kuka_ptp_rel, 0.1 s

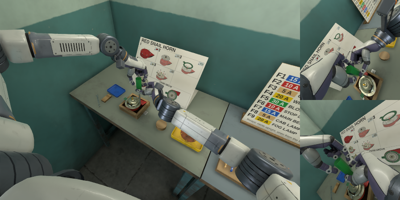R joints 53 -2 -80 73 -7 -25 141, 571 287 165, 4 95 -31, 100 -4 0, 12, tips 15 27 124, 16 63 125, 7 45 63, -10 42 56, -22 42 51. L joints 109 63 -121 99 106 -39 -16, 571 292 206, 0 0 -100, -74 68 0, 24, tips 15 -20 124, 15 -74 126, 6 -43 74, -10 -40 66, -22 -39 59. Torso joints 775. Base. Head 24 48. Camera 122 32 645, 61 27 -74, 41 -91 0

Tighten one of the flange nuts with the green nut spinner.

R: PTP_REL {A1 -0.08, A2 -0.07, A3 0.01, A4 -0.13, A5 -0.11, A6 0.06, A7 0.01}
R: GRIP(0.0)
L: PTP_REL {A1 -1.47, A2 0.62, A3 2.11, A4 2.31, A5 -9.62, A6 -1.83, A7 13.70}
